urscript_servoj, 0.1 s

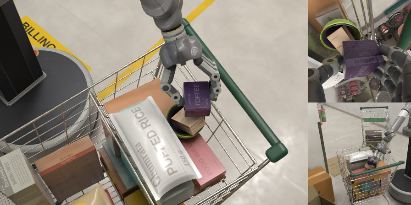R joints -27 45 -16 81 -25 28 -25, 841 140 1055, 59 -14 -80, 56 79 27, 69, tips 0 -47 176, 30 45 178, 0 45 178, -30 44 178. Torso joints 825. Camera 1172 -383 2085, -34 36 -87, 74 68 0
servoj([-0.4645, 0.7794, -0.2821, 1.4057, -0.4328, 0.4974, -0.4349])
rq_move(139)
set_thumb([0.000, -0.047, 0.176])
set_index([0.030, 0.045, 0.178])
set_middle([0.000, 0.045, 0.178])
set_ring([-0.030, 0.044, 0.178])
set_torso([0.825])

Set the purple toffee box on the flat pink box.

servoj([-0.4504, 0.9035, -0.3232, 1.1746, -0.4322, 0.6689, -0.4093])
rq_move(164)
set_thumb([0.000, -0.037, 0.175])
set_index([0.030, 0.040, 0.178])
set_middle([0.000, 0.040, 0.177])
set_ring([-0.030, 0.040, 0.177])
